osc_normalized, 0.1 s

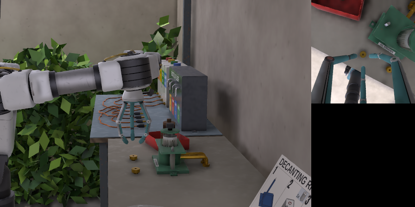R 480 126 929, 0 0 -100, -5 -100 0, 45, tips 0 -29 200, 25 15 200, -25 15 200. Camera 263 -1552 1377, 17 97 -18, 98 -18 0

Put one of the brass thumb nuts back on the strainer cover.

[0.002, 0.002, -0.013, 0.000, 0.000, 0.000, 0.48, 0.000, 0.000, 0.000, 0.000, 0.000, 0.000, 0.000, 0.000, 0.000]
